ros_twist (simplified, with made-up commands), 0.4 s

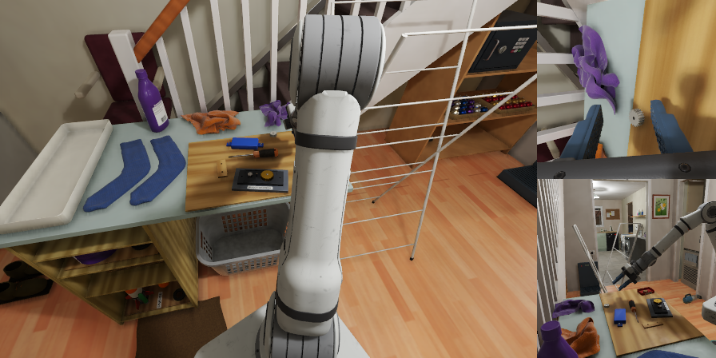R 585 -371 100, 71 -35 -61, -64 4 -77, 47. Camera -7 106 567, 60 -38 -70, -53 -85 0

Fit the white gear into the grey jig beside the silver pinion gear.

twist: {linear: {x: 0.067, y: 0.006, z: -0.004}, angular: {x: -0.69, y: 0.11, z: 1.00}}
gripper: {position: 0.047}
